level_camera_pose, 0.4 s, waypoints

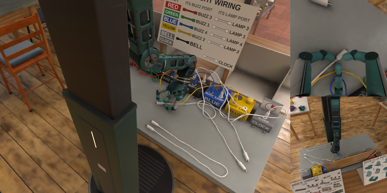R 92 774 736, -55 83 3, -37 -28 89, 22, tips 0 -20 136, 17 10 136, -16 9 136. Base. Camera 781, 0 70 71, 100 -1 0
R523694434445583503463472589022t500500500i500500500m500500500 B500500500

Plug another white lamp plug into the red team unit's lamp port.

R523694434445583503463472589014t500505500i496497500m503498501
